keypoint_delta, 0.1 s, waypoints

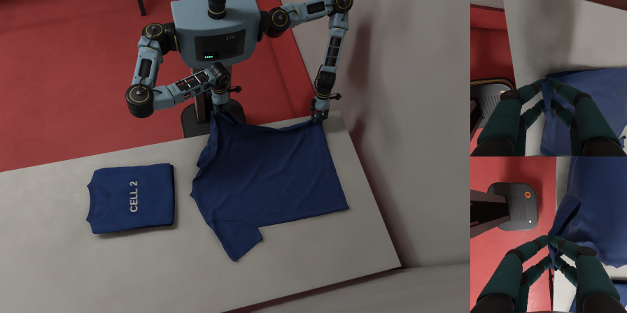R -6 1209 714, 2 100 -8, 23 -8 -97, 0, tips 20 -6 132, 19 9 132, -19 14 130, -19 -2 130. L 458 1311 734, 8 94 -32, 21 -33 -92, 0, tips 19 6 132, 19 -10 132, -19 -8 133, -19 7 132. Base. Camera 1362, 5 93 38, 100 -5 0

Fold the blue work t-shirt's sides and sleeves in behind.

R502500493500500496500499496t499527482i500461472m500466479r500533474 L502500491500499496498502504t499473482i500540471m500539470r500462471 B493500500
